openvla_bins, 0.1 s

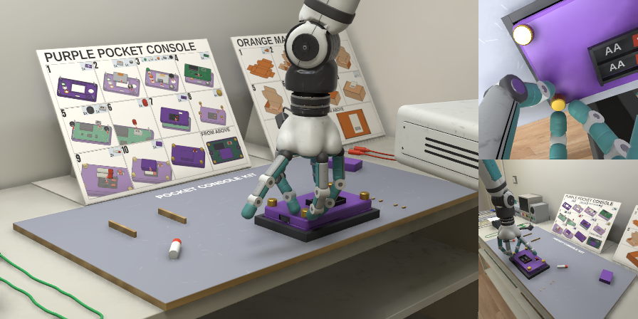R 104 74 1183, -2 97 25, 84 15 -53, 22, tips 0 -19 147, 113 -36 129, 11 15 147, -11 16 147, -112 -36 129. Base. Camera 424, 2 -97 -25

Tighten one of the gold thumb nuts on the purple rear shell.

128 128 128 128 128 128 36 128 128 128 128 128 128 128 128 128 128 128 128 128 128 128 128 128 128
